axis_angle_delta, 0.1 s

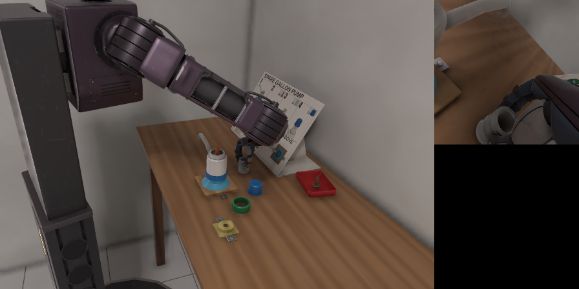R 479 -40 44, 0 0 -100, 12 99 0, 31, tips 12 17 104, 20 60 106, 5 60 105, -8 34 53, -18 33 48. Base. Camera -197 -795 637, 53 71 -47, 81 -58 3

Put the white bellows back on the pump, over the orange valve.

position: -0.1 0.0 3.0; rotation: 0.31 0.95 0.06 0.1; gripper: 1.6; thumb: 0.0 0.6 -0.1; index: -0.1 -0.4 -0.1; middle: 0.0 -0.2 0.0; ring: 0.0 0.1 -0.2; little: 0.0 0.1 -0.1
base: 0.0 0.0 0.0
